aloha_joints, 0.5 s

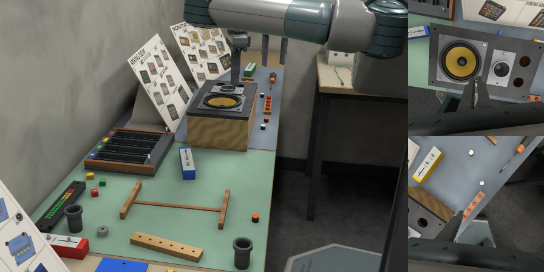R joints 112 72 -119 129 -90 80 105, 446 -384 962, 0 0 -100, -76 -65 0, 67. L joints 95 7 -97 101 94 -83 -59, 512 -78 967, -1 1 -100, 47 -88 -1, 8. Torso joints 721. Base. Camera 97 1354 1451, 31 -85 -42, -94 -35 1
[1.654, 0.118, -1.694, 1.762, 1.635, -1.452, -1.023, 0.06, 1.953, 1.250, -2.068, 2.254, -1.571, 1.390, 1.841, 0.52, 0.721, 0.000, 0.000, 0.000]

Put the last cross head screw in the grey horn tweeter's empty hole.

[1.619, -0.053, -1.711, 1.595, 1.609, -1.424, -0.985, 0.00, 1.953, 1.247, -2.068, 2.255, -1.571, 1.390, 1.844, 0.52, 0.721, 0.000, 0.000, 0.000]
